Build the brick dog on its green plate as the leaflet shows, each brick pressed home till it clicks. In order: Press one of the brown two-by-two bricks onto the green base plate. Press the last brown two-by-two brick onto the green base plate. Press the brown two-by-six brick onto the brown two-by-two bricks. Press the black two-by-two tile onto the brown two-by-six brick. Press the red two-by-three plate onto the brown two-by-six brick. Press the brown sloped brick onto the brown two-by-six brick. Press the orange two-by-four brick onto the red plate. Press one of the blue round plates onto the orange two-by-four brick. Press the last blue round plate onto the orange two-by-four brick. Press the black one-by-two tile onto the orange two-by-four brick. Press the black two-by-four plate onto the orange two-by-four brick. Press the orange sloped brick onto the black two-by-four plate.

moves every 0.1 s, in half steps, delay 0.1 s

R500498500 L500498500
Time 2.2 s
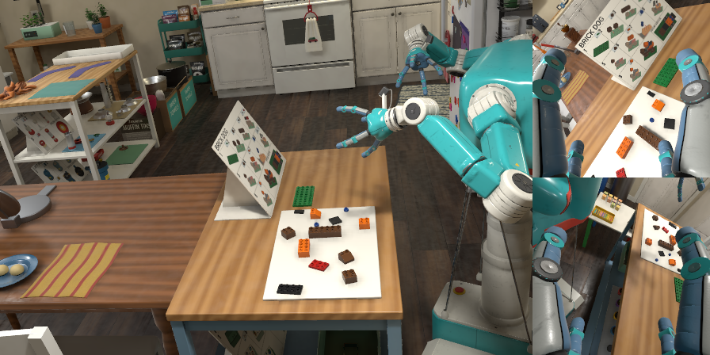C527 R609651708482548414410526534126t500427623i572500623m500572623r428500623e668667785 L538647601429539558559489580126t500573623i573500623m500427623r427500623e614663521

B500500497
B501500490
B503500478
B505499467
R502498501 B506499457
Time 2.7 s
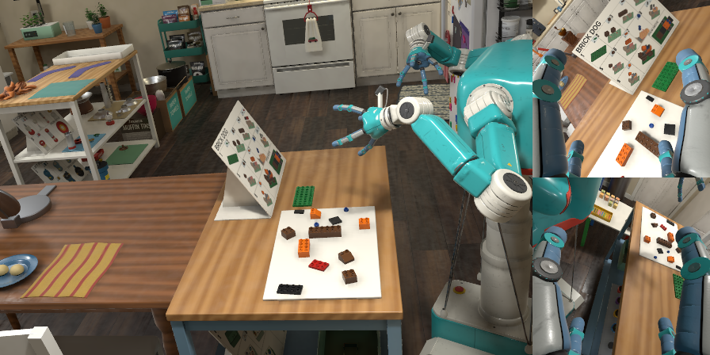C527 R610651711478548415411526537126t500427623i572500623m500572623r428500623e671667786 L536647607431539560562489578126t500573623i573500623m500427623r427500623e609663522

L499498504 B507498449
B508497442
R502498500 B509496436
B510494431
B511493429
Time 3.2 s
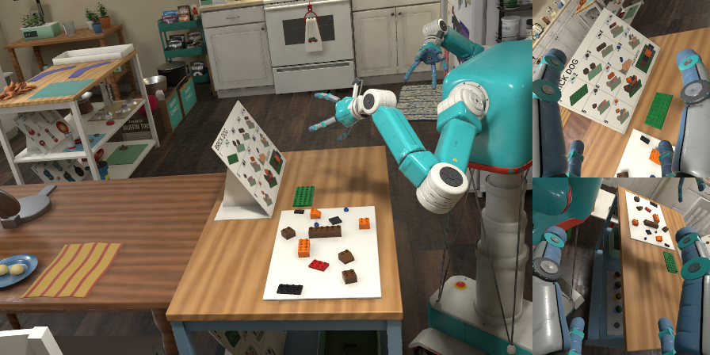C527 R620651724460548422421526556126t500427623i572500623m500572623r428500623e694667784 L525647639446539574577489563126t500573623i573500623m500427623r427500623e580663539

B511491430
L500498500 B511489431
B511487434
R500498502 B511486436
B511484439
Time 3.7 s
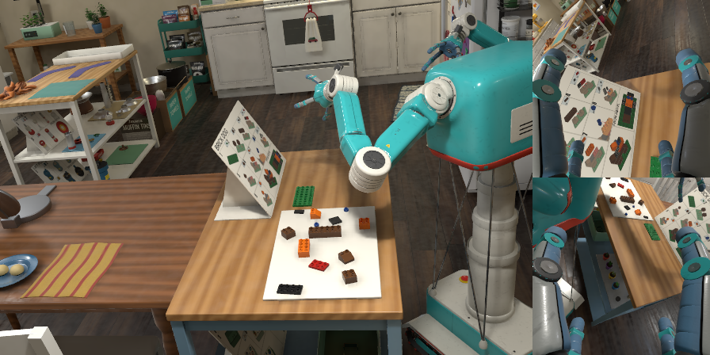C527 R638651739439548437442526577126t500427623i572500623m500572623r428500623e726667774 L521647686470540587592489537126t500573623i573500623m500427623r427500623e544663574

L501498498 B511482446
B509480453
Le502494495 B507479460
B506477467
Le502488490 B505475476
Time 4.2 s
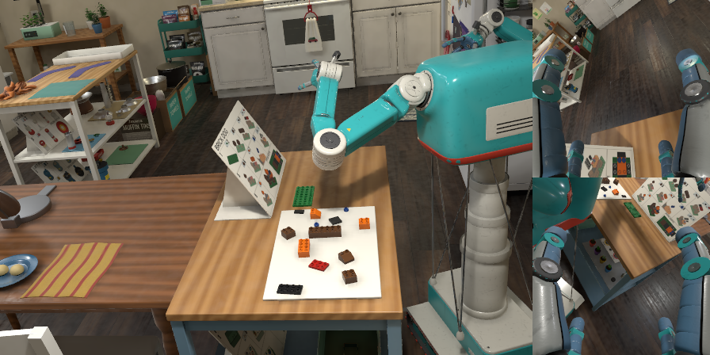C527 R654651747425548454463526589126t500427623i572500623m500572623r428500623e749667758 L528648725493539592599489513126t500573623i573500623m500427623r427500623e521663612

B503474485
L498496497e502486492 B501473494
Le503486489 B498472499
B493472502
L501498495 B483472500
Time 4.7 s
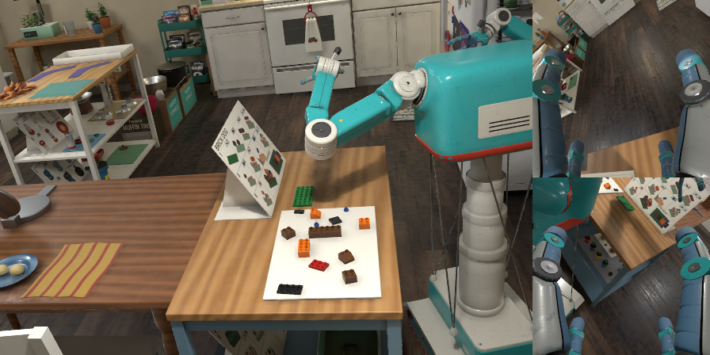C527 R657651750423548458467526591126t500427623i572500623m500572623r428500623e755667754 L530647734497540592599489508126t500573623i573500623m500427623r427500623e517659623

B468475486
B455477478
B445478479
B439479479
L500496500e497504504 B438480480
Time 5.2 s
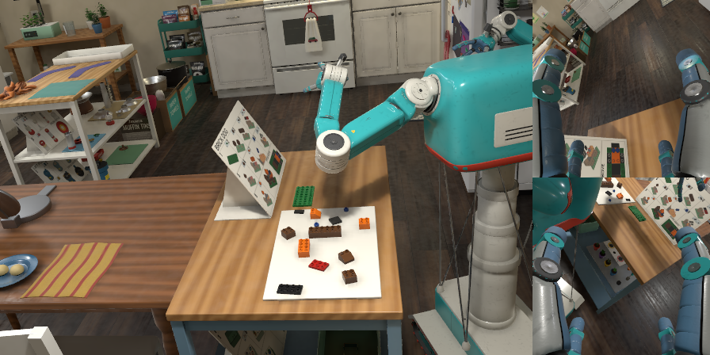C527 R658651730424548455464526589126t500427623i572500623m500572623r428500623e755667741 L531648709494540592599489511126t500573623i573500623m500427623r427500623e523659600

Le497508506 B440481480
B447481480
B457482480
B469482480
B484482480
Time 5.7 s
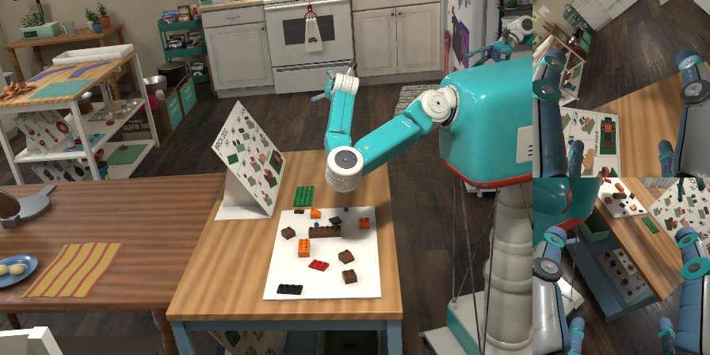C527 R662651705425548455463526589126t500427623i572500623m500572623r428500623e759667716 L536647684494539592599489512126t500573623i573500623m500427623r427500623e527660574

R498500505 B493482487
L501500506 B498483512
R496496497 B501483537
L498498492e504488491 B503484559
R497498499 L500498496e506482486 B505485574
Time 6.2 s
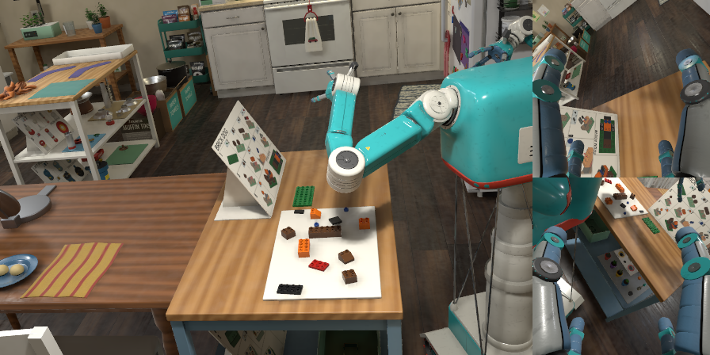C527 R661651705425548454462526589126t500427623i572500623m500572623r428500623e759667714 L535647682492539592598489514126t500573623i573500623m500427623r427500623e528660572

L499498498e506486488 B506486582
Le503492492 B507487589
B507490588
B508492583
B507494575
